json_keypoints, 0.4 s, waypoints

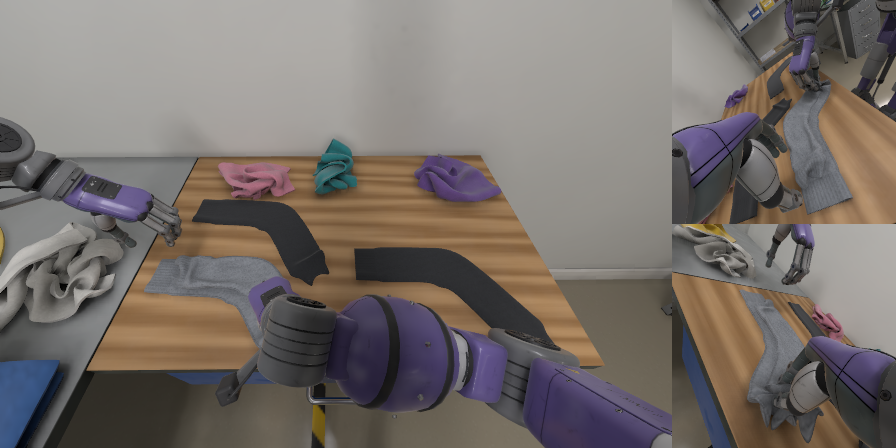R 335 106 831, 1 1 -100, 86 51 1, 0, tips 15 37 125, 22 53 126, 4 52 125, -13 47 122. L 463 346 902, 0 0 -100, -10 100 0, 57, tips 15 -11 125, 21 -82 125, 4 -83 125, -13 -83 121. Base. Head 0 50. Camera 165 0 1303, 64 0 -77, 0 -100 0
{"right": {"points": [333.4, 104.7, 951.3, 326.1, 100.4, 831.2, 343.5, 110.8, 831.5], "thumb": [14.8, 36.8, 124.8], "index": [21.5, 52.5, 126.3], "middle": [3.7, 51.7, 125.1], "ring": [-12.5, 47.4, 121.9]}, "left": {"points": [463.2, 346.2, 1022.1, 459.4, 384.2, 902.1, 467.0, 307.9, 902.1], "thumb": [14.8, -10.9, 124.6], "index": [20.6, -82.3, 124.9], "middle": [4.3, -82.8, 125.0], "ring": [-12.5, -82.9, 121.3]}, "base": [0.0, 0.0, 0.000], "head": [-0.001, 0.871]}

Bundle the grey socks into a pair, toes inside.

{"right": {"points": [350.3, 114.7, 991.1, 335.5, 105.4, 871.9, 352.5, 116.0, 870.7], "thumb": [18.3, 68.0, 110.4], "index": [19.2, 33.4, 117.8], "middle": [4.6, 43.4, 120.6], "ring": [-12.5, 48.1, 121.9]}, "left": {"points": [463.1, 346.2, 1022.0, 459.3, 384.5, 902.0, 467.0, 307.7, 902.0], "thumb": [15.0, -10.3, 124.2], "middle": [4.3, -82.9, 125.3], "ring": [-12.3, -82.7, 122.1]}, "base": [-0.3, 0.2, 0.000], "head": [-0.002, 0.868]}
